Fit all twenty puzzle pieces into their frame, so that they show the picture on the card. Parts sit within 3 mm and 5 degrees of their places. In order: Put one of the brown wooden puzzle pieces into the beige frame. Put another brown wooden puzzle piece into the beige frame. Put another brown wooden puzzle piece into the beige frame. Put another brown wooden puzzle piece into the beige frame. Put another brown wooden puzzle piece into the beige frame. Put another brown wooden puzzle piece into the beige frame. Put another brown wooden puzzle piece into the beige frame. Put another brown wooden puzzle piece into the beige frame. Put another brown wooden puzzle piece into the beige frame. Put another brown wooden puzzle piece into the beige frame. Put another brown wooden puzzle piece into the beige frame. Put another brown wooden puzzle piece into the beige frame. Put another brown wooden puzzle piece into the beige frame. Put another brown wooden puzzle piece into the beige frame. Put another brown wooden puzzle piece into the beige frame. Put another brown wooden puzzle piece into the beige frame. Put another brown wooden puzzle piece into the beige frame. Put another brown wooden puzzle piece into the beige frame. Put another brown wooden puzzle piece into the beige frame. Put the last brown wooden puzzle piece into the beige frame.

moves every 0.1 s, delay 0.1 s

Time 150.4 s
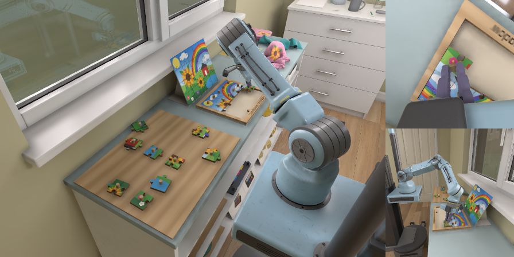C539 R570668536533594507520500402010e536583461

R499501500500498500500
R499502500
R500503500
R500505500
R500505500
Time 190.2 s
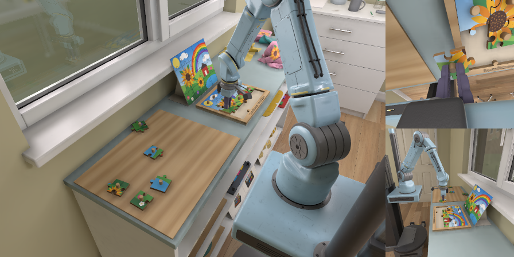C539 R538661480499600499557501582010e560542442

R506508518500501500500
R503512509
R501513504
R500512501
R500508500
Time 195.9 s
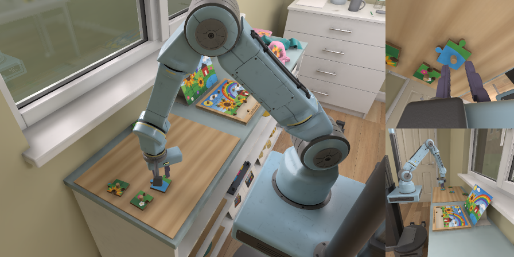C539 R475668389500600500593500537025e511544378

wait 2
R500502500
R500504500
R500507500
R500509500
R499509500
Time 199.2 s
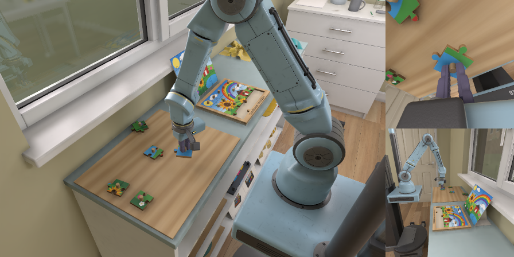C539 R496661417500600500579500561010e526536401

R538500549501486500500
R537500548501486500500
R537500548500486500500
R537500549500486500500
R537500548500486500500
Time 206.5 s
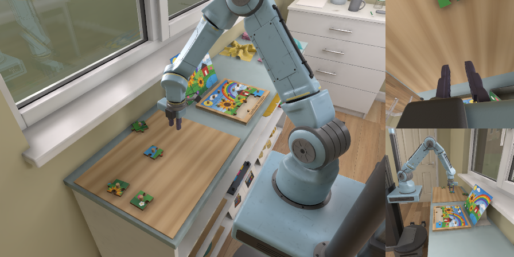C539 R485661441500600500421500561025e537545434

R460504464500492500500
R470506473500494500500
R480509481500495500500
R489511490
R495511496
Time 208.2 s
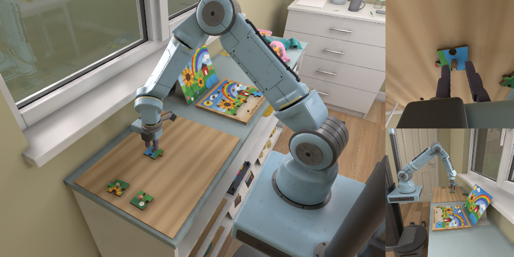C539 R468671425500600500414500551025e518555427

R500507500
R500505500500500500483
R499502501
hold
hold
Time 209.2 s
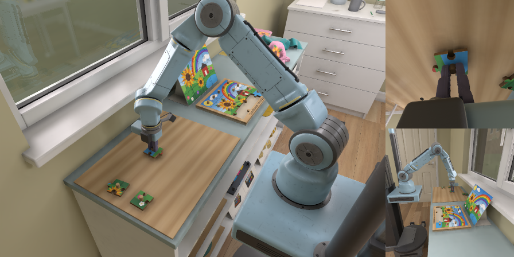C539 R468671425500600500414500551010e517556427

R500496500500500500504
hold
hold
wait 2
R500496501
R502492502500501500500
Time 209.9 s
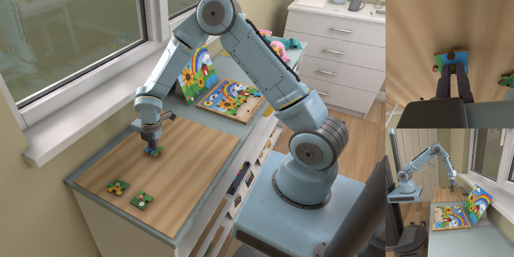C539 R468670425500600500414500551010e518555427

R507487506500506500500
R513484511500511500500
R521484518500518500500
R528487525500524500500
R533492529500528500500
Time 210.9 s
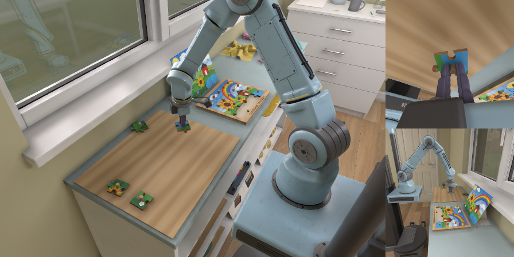C539 R495661449500600500478500598010e537543431

R537500532500531499500
R537500533500531499500
R536500532500531500500
R537500533500532500500
R537500532500531500500
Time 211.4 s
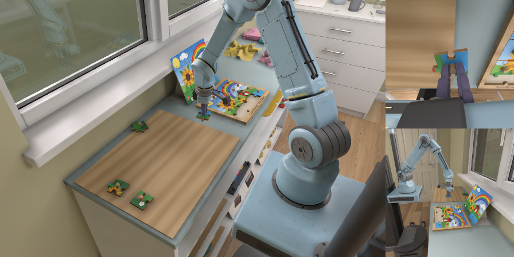C539 R515661467500600500537500593010e546542436

R537500532500531500500
R537500533500531500500
R537500533500531500500
R537500532500531499500
R536500532500531499500
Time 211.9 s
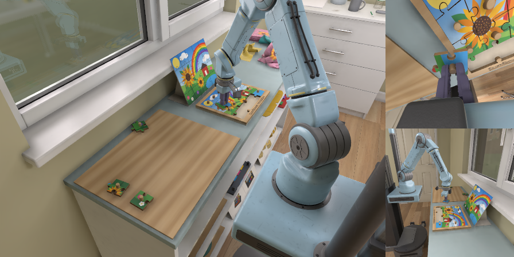C539 R536661485500600500583500556010e556543442

R536500532500531500500e516508514
R537500532500531500500
R538499533500532500500
R536500532500531500500
R535500531501530500500
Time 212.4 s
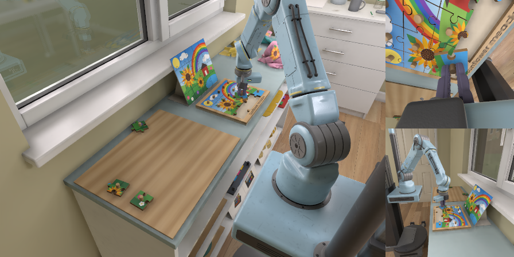C539 R556661503500600499600500498010e563548449

R533501529501529500500
R528503525500525500500
R522507519500518500500
R514510512500511500500
R507512506500506500500
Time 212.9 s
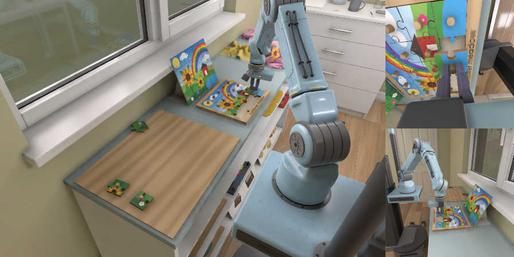C539 R571663516500600500589500455010e567555457

R502513503
R500512501
R500510500500500500500
R500507499
hold
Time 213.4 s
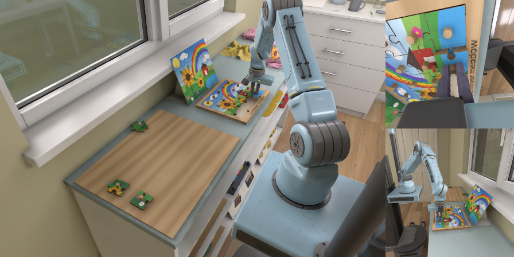C539 R572669517500600499588500452010e568560460

hold
R500500500
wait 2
R500501500
R500502500500501500500
R500503500
R500504500
R500505500
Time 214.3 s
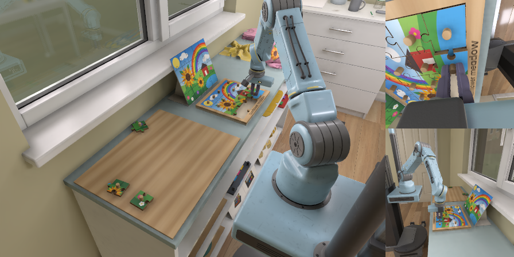C539 R572671517500600499587500451010e568561461

R500505500
R500504500
R499503500
R499502500
hold
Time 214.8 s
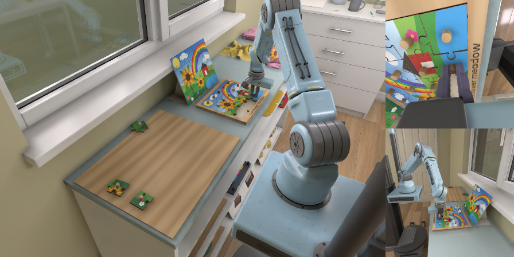C539 R572673517500600499587500451010e568562462

hold
R500499500500500500515
hold
R500498501
R499498501
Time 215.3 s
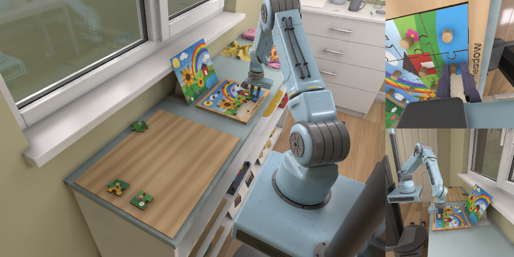C539 R572673517500600499587500451023e568562462

R499495500
R500492500
R499486498500499500500
R496482496500497500500
R489480489500494500500
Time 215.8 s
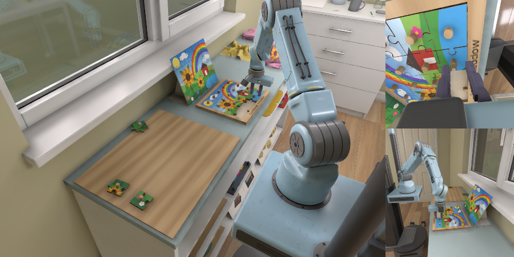C539 R571669517500600499588500452025e567560460

R481483480500490500500
R471489470500484500500
R464494463500480500500
R460498460500478500500
R458499457500477500500
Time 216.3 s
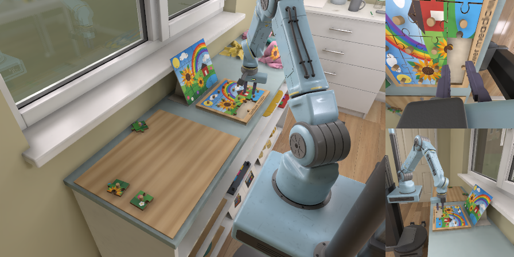C539 R559661504500600500597500474025e562549450

R458500456500477500500
R458500456500477500500
R458500456500477500500
R458500457500477500500
R458500456499477500500
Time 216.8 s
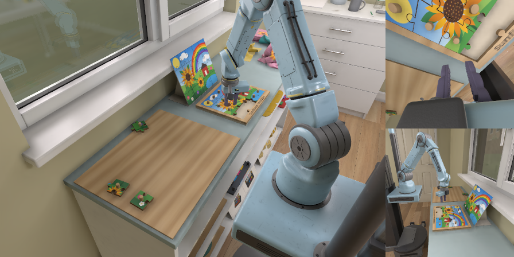C539 R536661480500600500598500518025e552542439

R458500457500477499500
R457500456500477500500
R458500456500477500500
R458500456500476500500
R458500456500477500500
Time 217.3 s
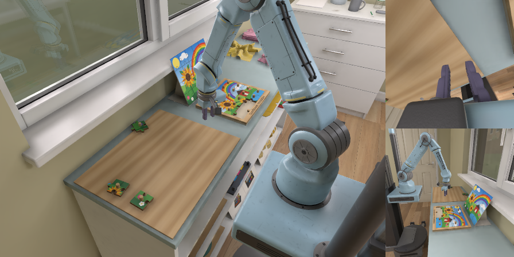C539 R512661456500600500581500559025e539539427

R458500457499477500500
R458500457499477500500
R458500457500477500500e480504482
R458500456500477501500
R458500456500477501500
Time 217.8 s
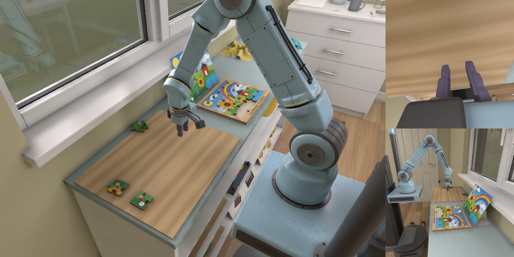C539 R489661432501600500547500588025e527540415

R458500457500477500500
R458500457500478500500
R458500456500477500500
R458500456500477500500
R459501457500478500500
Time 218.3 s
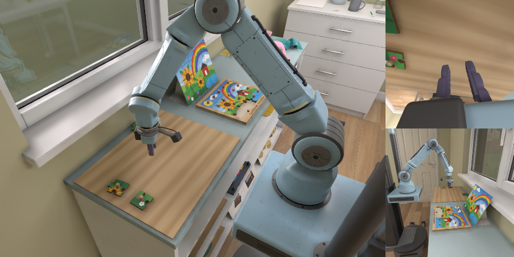C539 R466661408500600500505500600025e515545404

R461502460500479501500
R465503463500480501500
R474506472500485500500
R481510481499490500500
R490511490499495501500
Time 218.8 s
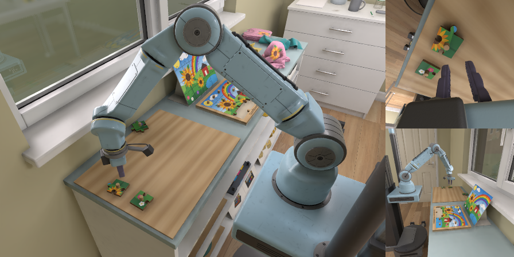C539 R446663387500600501468500595025e504554396

R496510496500498501500
R499508499
R500506500500500500500
hold
hold
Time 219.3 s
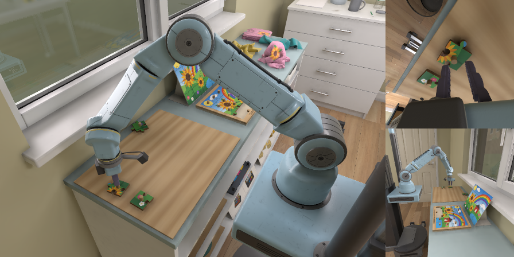C539 R443668384500600500463500593025e500558395

hold
R500502501
R500504500
R500506500
R500508500
R500510500
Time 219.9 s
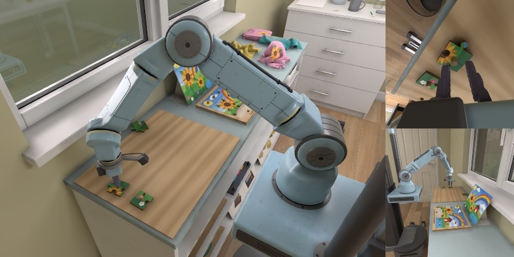C539 R443669384500600500463500593025e499559395

R500510500
R500507500
R500504500500500500482
R500502501
R499501502
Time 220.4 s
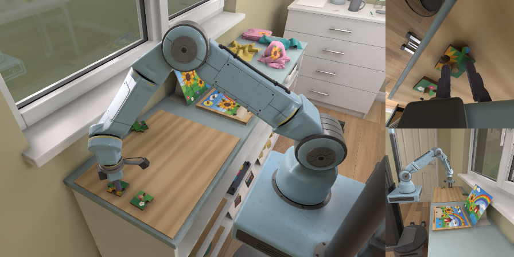C539 R444674384500600500463500593025e498562395

hold
R500498501
R500495500
R500493500500500500496
R500493500
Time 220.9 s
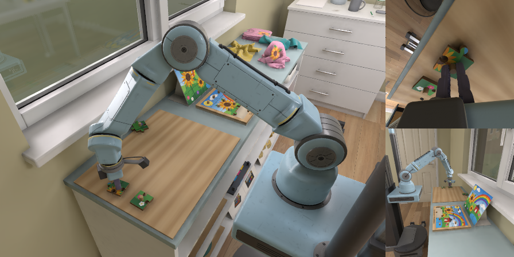C539 R443673385500600500463500593011e498562395

R500493500
R500495500
hold
hold
hold
R501497500
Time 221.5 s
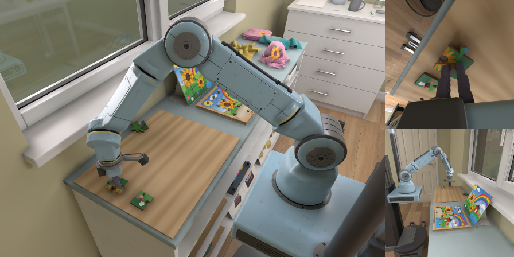C539 R443670385500600500463500593010e499560395

R503492502500501500500
R508487508500503500500
R515484515500506500500
R524484524500510500500
R533487532500513500500
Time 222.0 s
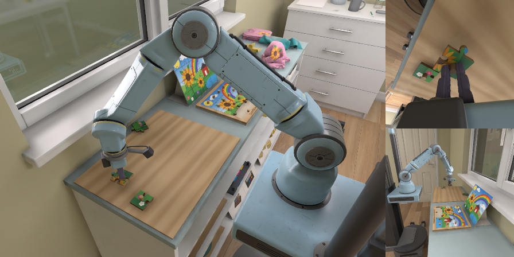C539 R448664390499600500469500595010e503555397

R539492539500516500500
R541497542500517499500
R543500542500517499500
R543500542500517500500
R543500542500517500500
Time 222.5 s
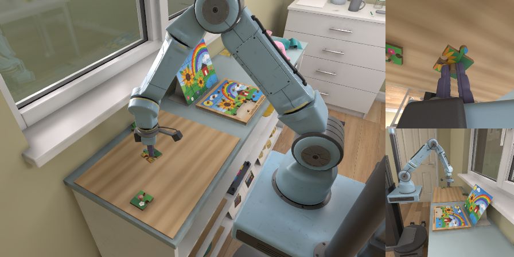C539 R470661411500600500500500600010e516544406

R542500542500517500500
R543500543500517500500
R543500543500518499500
R542500542500517499500
R543500542500517500500
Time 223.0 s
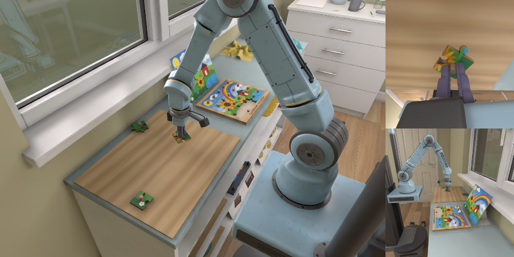C539 R494661435500600500533500595010e529539417

R543500543500517500500
R542500542500517500500
R542500542501517499500
R544500543501518499500
R543500542500518500500
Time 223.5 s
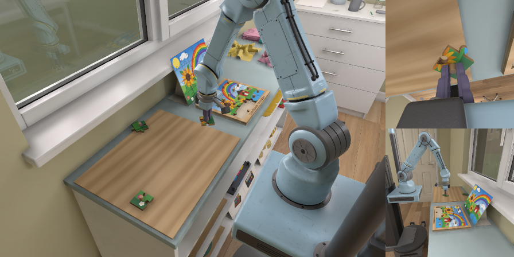C539 R517661458500600501562499579010e543538429

R543500542500517500500
R543500543500517500500
R542500543500517500500e528507521
R543500543500518500500e527509520
R543500542501517500500e524510518
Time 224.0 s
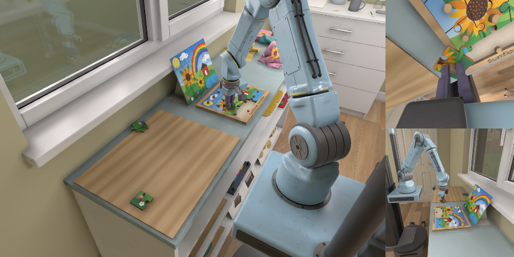C539 R541661482500600500584500554010e558541440

R541500540501516499500e522511517
R539500539500516499500e520512517
R533503533500514500500e515513516
R525506525500510500500
R515510515500506500500
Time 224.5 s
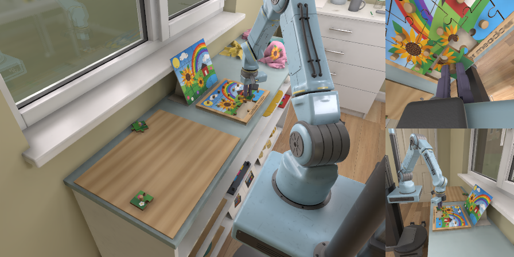C539 R562662502501600500596499528010e570547450

R507512508501503500500
R503513503
R501512500
R500510500
R500506500
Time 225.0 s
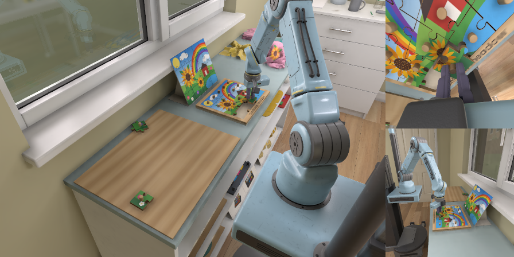C539 R565669505501600501597499524010e571553455

R500503500
hold
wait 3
R500501499
hold
R501502500500501500500
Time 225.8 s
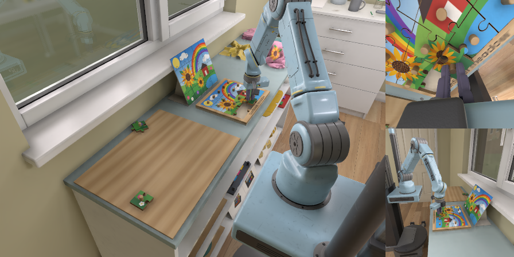C539 R565670505501600501597499524010e571554456

R501502500
R500503500
R500504500
R500505500
R500504500
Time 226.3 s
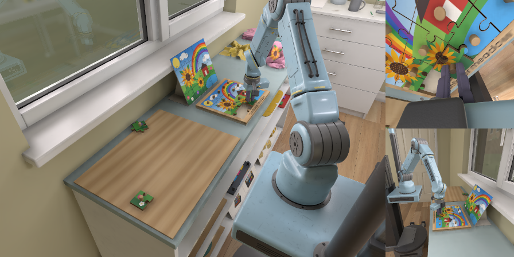C539 R565671505501600501597499523010e571555456

R499503500
R499503500
hold
hold
hold
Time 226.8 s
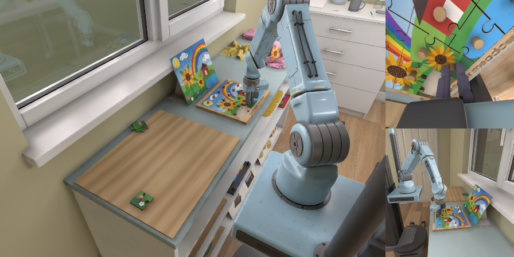C539 R565673505501600501597499523010e571556457

R500499500500500500515
R500498500500500500514
hold
R499498499
R499495499
R499491500
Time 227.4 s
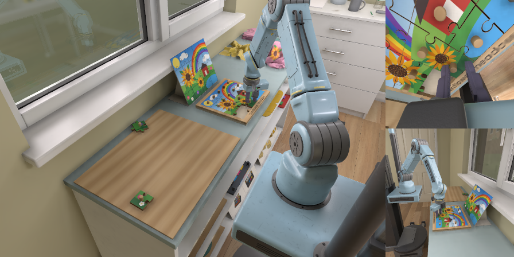C539 R565673505501600501597499523025e571555457

R498486499500499500500
R494482498501498500500
R485480494502496501500
R475483490503494501500
R462488485505491502500
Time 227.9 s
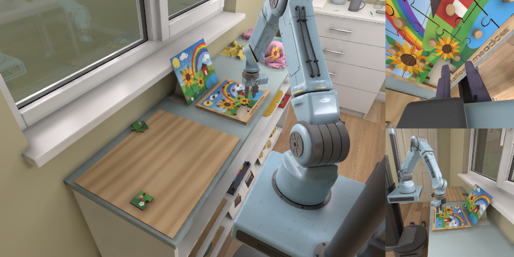C539 R561665503500600502597499526025e570550452

R452494481507488502500
R446497478507487503500
R443499477507486504500
R443500477507486504500
R443500477507486505500
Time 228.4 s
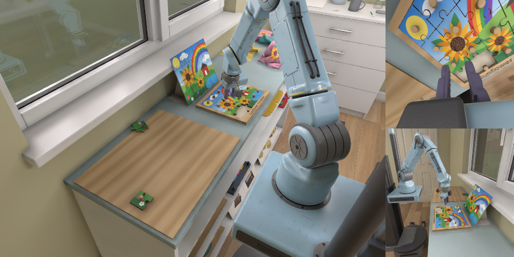C539 R535661493494599514588499547025e558544443

R443500477507486505500
R443499477507487505500
R443499477506487506500
R443499476506486506500
R443500477505486506500
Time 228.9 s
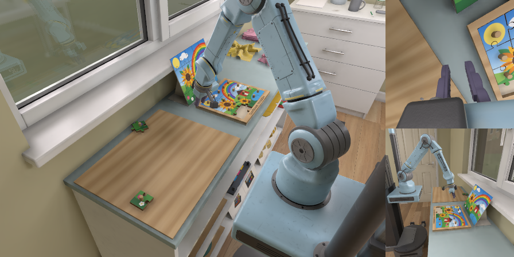C539 R504661480480595523573499568025e543543435

R442500476505486507500
R442500476505486507500
R442499476505486507500
R446501478504487507500
R451504480503488507500
